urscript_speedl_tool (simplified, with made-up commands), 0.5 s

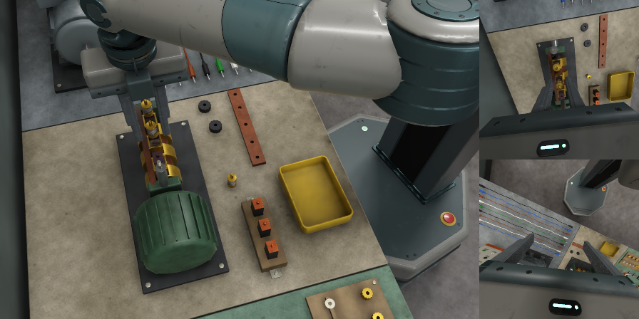R 59 364 835, 0 100 0, 52 0 -85, 128. L -130 604 436, 0 100 0, 96 0 27, 32. Camera 763, 1 85 53, 100 -2 0

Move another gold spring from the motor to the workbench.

right: speedl(in_tool([0.000, 0.000, 0.000, 0.00, 0.00, 0.00]), a=5)
right: rq_move(0)
left: speedl(in_tool([0.000, 0.002, 0.001, 0.01, -0.01, 0.00]), a=5)
left: rq_move(208)
